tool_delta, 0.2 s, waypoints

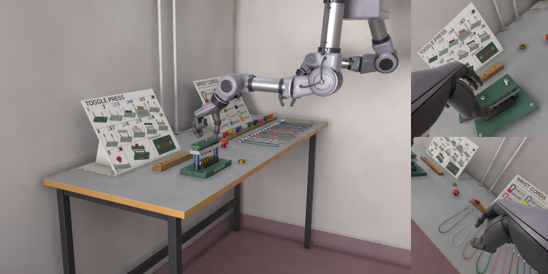R 382 313 2022, -3 99 -13, -97 0 25, 13, tips 15 27 125, 22 67 126, 5 43 74, -11 40 66, -27 38 59. L 6 361 1578, 0 100 2, 85 1 -53, 50, tips 15 -15 124, 23 -79 125, 5 -79 126, -12 -42 58, -28 -39 53. Base. Camera 496, 0 23 97, 100 0 0

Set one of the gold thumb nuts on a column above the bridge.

R500500500500500500499t500500500i500500500m500500500r500500500l500500500 L523510481500500514503t500502500i500499500m500499500r500501506l500501504
